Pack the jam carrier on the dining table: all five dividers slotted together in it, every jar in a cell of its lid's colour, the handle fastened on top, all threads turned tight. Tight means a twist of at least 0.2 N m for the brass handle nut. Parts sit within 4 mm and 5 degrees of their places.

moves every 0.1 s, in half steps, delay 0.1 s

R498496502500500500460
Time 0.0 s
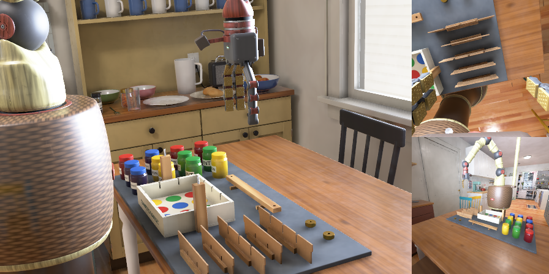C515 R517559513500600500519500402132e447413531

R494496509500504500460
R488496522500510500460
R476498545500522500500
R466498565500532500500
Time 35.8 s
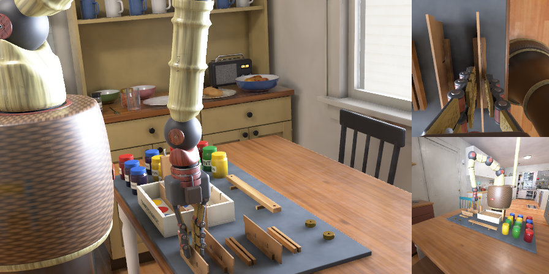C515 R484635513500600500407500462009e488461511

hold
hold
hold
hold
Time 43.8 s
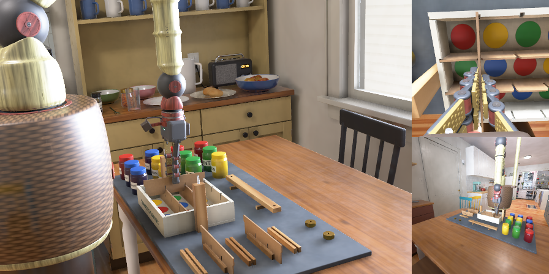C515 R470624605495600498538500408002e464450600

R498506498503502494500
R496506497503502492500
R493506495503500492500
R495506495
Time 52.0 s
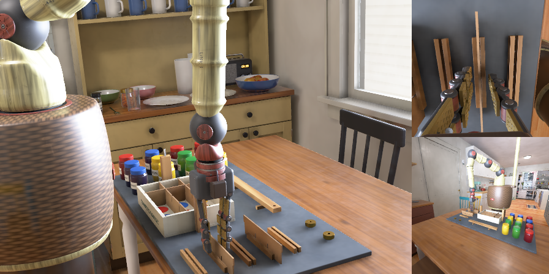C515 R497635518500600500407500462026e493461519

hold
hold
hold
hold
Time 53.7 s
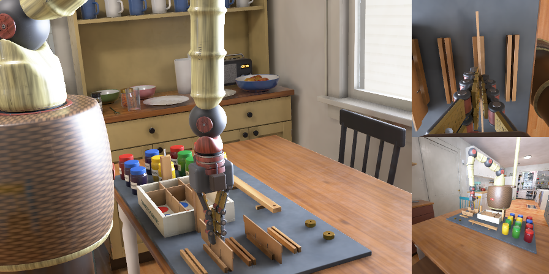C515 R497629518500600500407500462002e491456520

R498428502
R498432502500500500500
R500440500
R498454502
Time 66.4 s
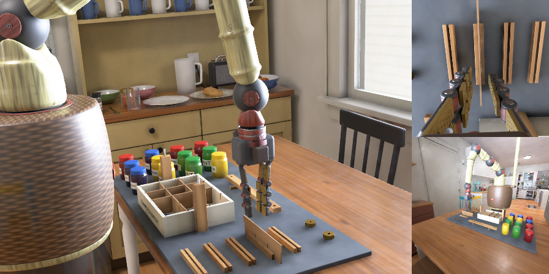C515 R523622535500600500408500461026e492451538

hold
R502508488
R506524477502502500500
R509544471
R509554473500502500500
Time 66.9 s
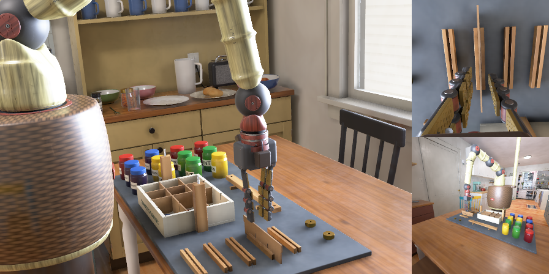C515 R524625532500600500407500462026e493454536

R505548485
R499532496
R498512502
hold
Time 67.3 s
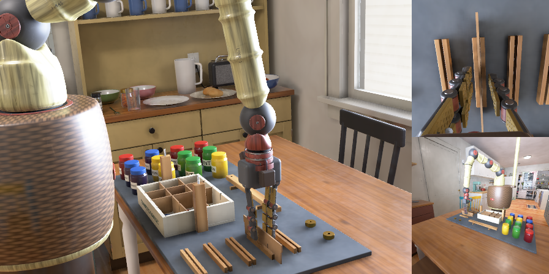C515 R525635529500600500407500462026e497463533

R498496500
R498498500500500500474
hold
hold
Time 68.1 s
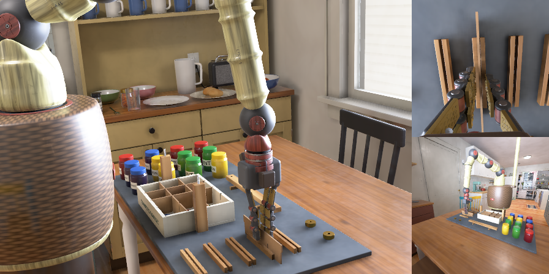C515 R525635529500600500407500462010e497464533

hold
hold
hold
hold
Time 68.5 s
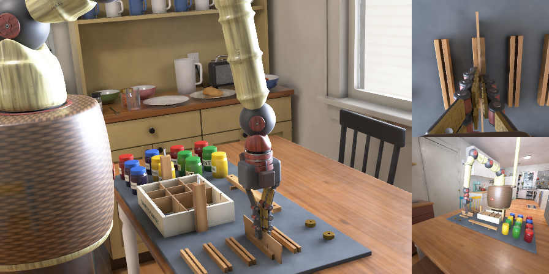C515 R525635529500600500407500462002e497464533

hold
R498486502
R498474502
R498456502
R496442501
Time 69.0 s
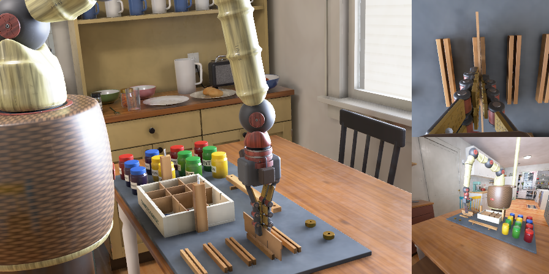C515 R525632530500600500407500462002e496462533

R498430500
R498428500
R498432502500500500500
R498438502
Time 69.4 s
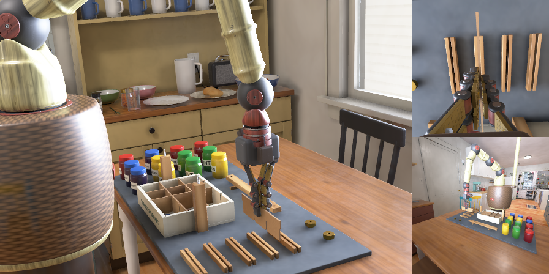C515 R525618529500600500407500462002e491451534

R498452502
R500468500
R498484502
hold
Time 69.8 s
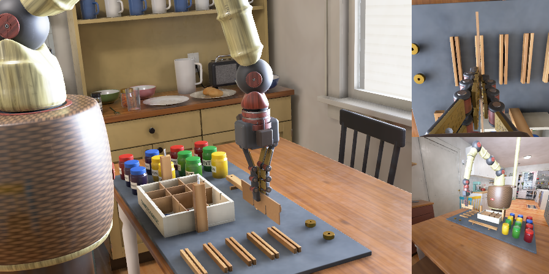C515 R525610530500600500407500462002e487443534

hold
hold
R496482499500494500500
R496462501500486500500
R495440505502474500500
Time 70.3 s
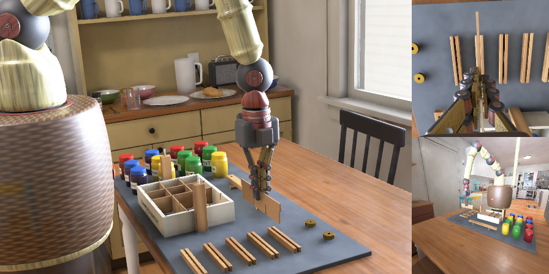C515 R525609530500600500408500461002e486442534

R488430510502466500500
R478432521502460500500
R468444531500460502500
R458462545500458502500
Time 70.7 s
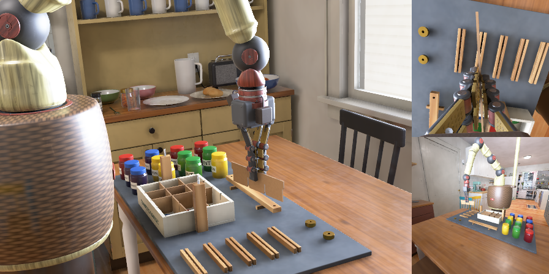C515 R523596532501600501419501442002e478431536

R450478556502458502500
R440490565502460502500
R435494568502460502500
R433498569502460502500
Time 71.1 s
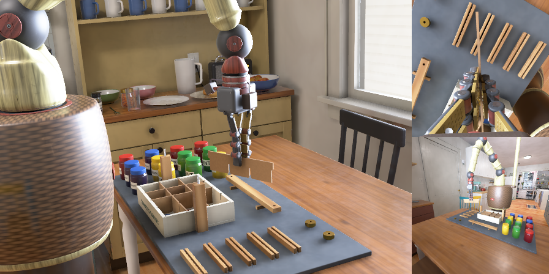C515 R513591542499600501439500420002e473425543

R431498569502458502500
R433498569502460502500
R433498569502460502500
R433500568502460502500
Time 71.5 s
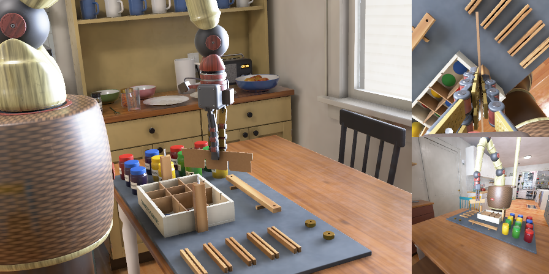C515 R500591557498600500465499406002e469422553

R436502564502458502500
R443512557502458502500
R453526547502460502500
R466542533502460502500
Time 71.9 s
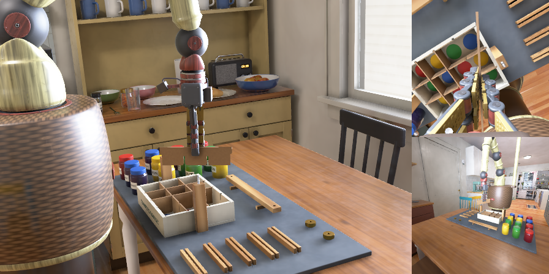C515 R487593571497600499494499400002e466421565

R476556522502460502500
R488566512502462500500
R493572503500466500500
R496562497500472500500
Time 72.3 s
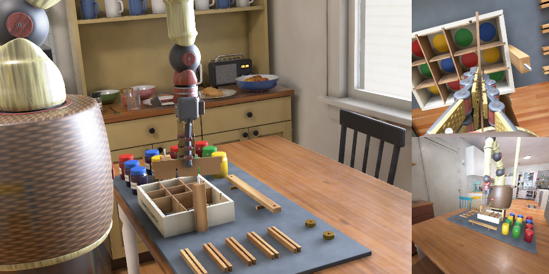C515 R482604577495600498523500403002e472431573

R496548497500480500500
R498532498500490498500
R496522497
R498510498
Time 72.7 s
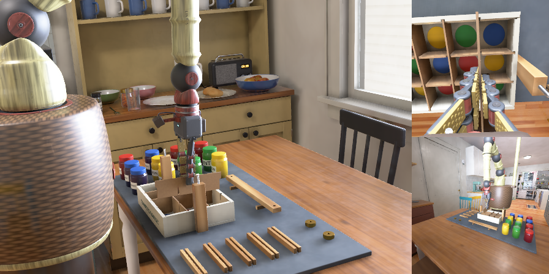C515 R481616577495600498537500407002e479442576

Re481508495
Re479504494
Re479504494
Re479504494
Re479504494
R499496496
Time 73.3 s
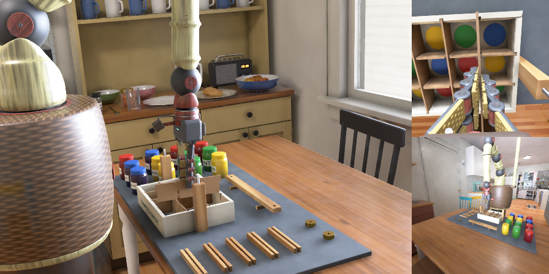C515 R481617577495600498537500407002e480443577

Re477504492
R499496496
Re477504494
Re477504494
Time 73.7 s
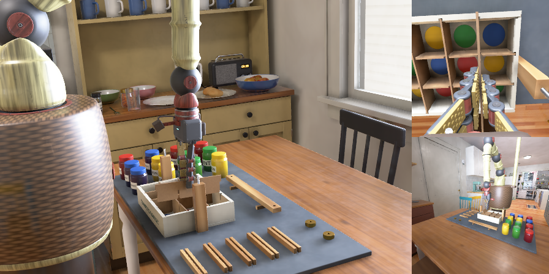C515 R481617577495600498537500407002e480443576

Re479504494
Re507502505
Re507502505
R498500498
R498504498
R498508498500498500500
R498510498
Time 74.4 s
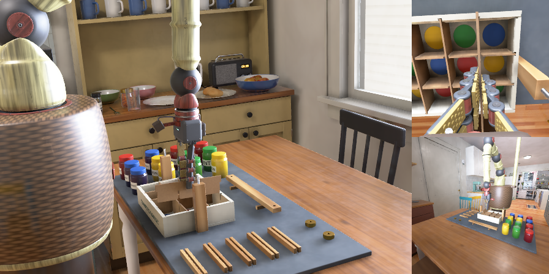C515 R481618576495600498537500407002e480444576

R498510498
R498508498
R498506498
R498506498
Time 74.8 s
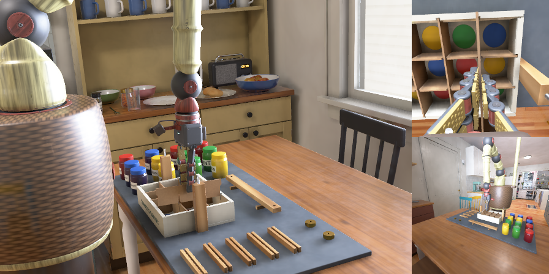C515 R482620576495600498538500407002e482446577

R496508497
R496508497
R496508497
R498508498
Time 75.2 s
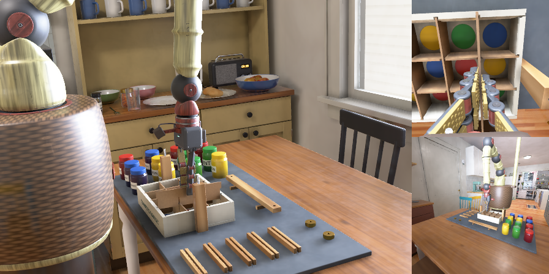C515 R481622576495600498538500407002e483448577

R498508498
R502506498
R502506498500500498500
R500506498501500494500
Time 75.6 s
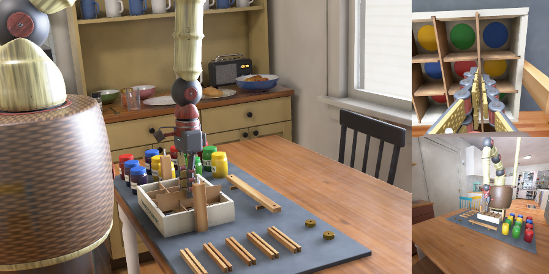C515 R481625576495600498538500407002e484451578

R496506497503500492500
R494506497503500492500
R496506497
R496506497
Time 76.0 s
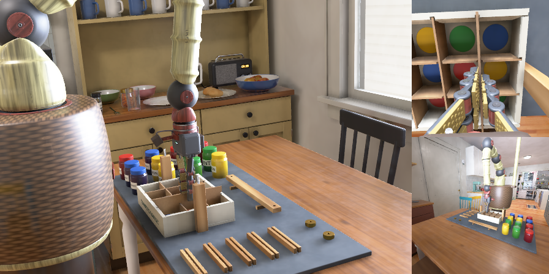C515 R481626576500600500538500407002e485453578

R498506498
R496508497
R498508498
R498508498
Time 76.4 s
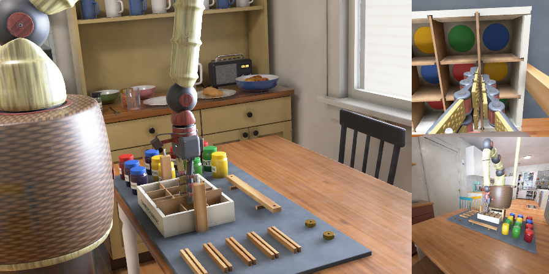C515 R481629576500600500538500407002e486455578

R498508498
R498510498
R498508498
R498506498
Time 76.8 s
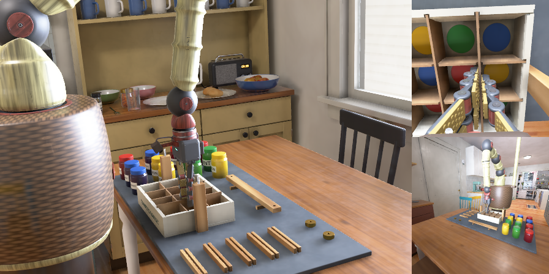C515 R481631576500600500538500407002e487457579

R498504498
hold
hold
hold
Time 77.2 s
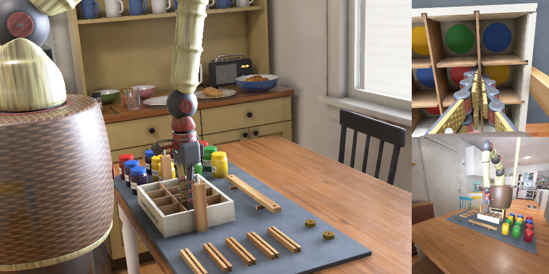C515 R481632576500600500538500407002e487459579

hold
hold
hold
R498498498500500500510
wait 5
R498496498
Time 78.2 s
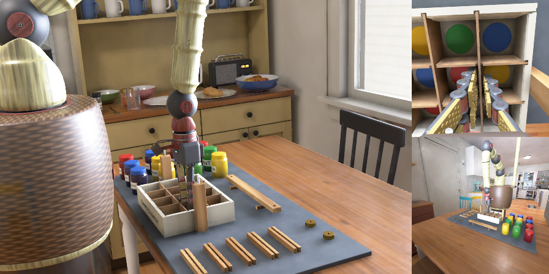C515 R481632576500600500538500407013e487459579

R498484500
R498470500500500500540
R498448502500504500540
R497432506500512500540
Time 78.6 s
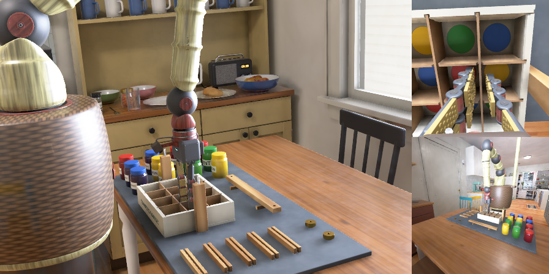C515 R481630576500600500538499407019e486456579

R499428530500520500540
R500440561500528500500
R501462573500528500500
R501482565500522500500
